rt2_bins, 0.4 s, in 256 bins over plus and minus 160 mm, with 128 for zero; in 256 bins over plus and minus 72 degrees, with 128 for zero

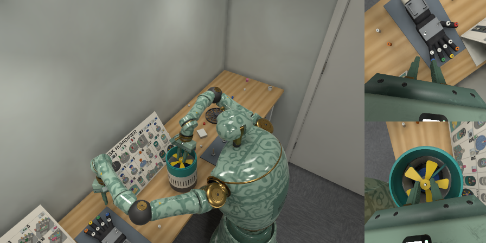R 381 131 200, 1 35 -94, 100 3 2, 25. L 519 502 165, -22 26 -94, 74 67 1, 28. Base. Camera -170 737 1251, 47 -54 -69, -79 -61 -6

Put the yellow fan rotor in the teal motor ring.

0 128 128 127 128 128 128 221 128 128 128 128 128 128 189 128 128 128
